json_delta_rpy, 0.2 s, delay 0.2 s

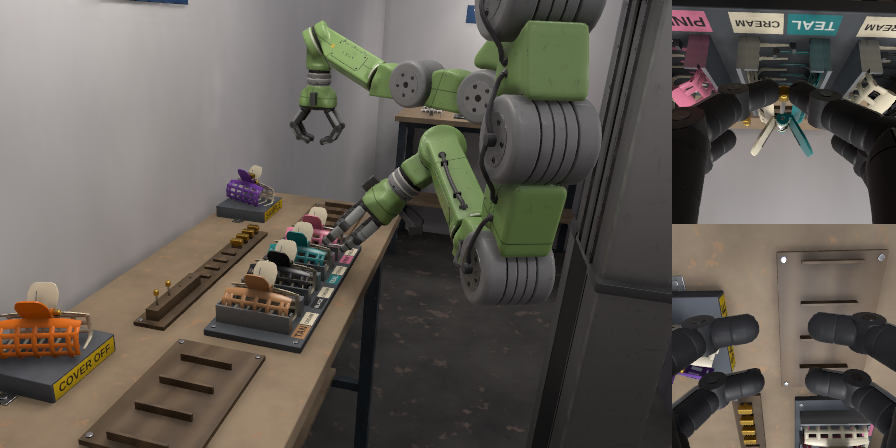R 524 -439 1032, 0 0 -100, -100 0 0, 26, tips 18 -21 131, 18 21 131, -18 20 130, -18 -20 130. L 353 -48 942, 68 1 -73, -1 100 0, 4, tips 18 9 146, 18 -10 146, -18 -40 147, -18 41 147. Base. Camera 127 899 1333, 23 -91 -35, -96 -26 4

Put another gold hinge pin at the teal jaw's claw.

{"left": {"grip": 0.00}}
